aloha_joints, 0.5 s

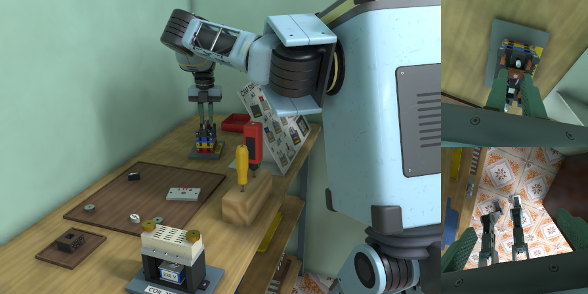R joints 102 37 -57 131 -76 115 -85, 330 -157 301, 1 0 -100, 0 -100 0, 110. L joints -53 139 47 74 112 -64 5, 575 373 118, 0 1 -100, -32 -95 -1, 19. Torso joints 458. Base. Camera -723 545 572, 91 -15 -39, -18 -98 -4
[-0.930, 2.423, 0.816, 1.298, 1.952, -1.113, 0.083, 0.17, 1.777, 0.649, -0.993, 2.292, -1.330, 2.012, -1.480, 1.00, 0.458, 0.000, 0.000, 0.000]

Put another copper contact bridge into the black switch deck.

[-0.942, 2.424, 0.814, 1.293, 1.949, -1.101, 0.081, 0.15, 1.776, 0.649, -0.993, 2.291, -1.330, 2.012, -1.480, 1.00, 0.458, 0.000, 0.000, 0.000]
